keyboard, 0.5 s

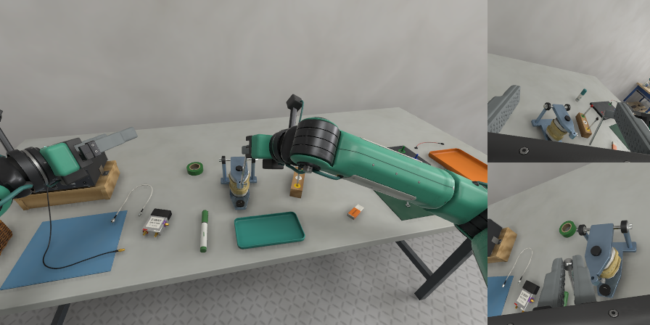R 14 315 476, -51 51 69, 86 32 40, 11. L -258 232 397, 54 7 84, 79 -39 -48, 110. Camera 553, 0 60 80, 100 0 0

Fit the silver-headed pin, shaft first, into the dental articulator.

R> a14 f1 w8 i15 q14 l3 x11
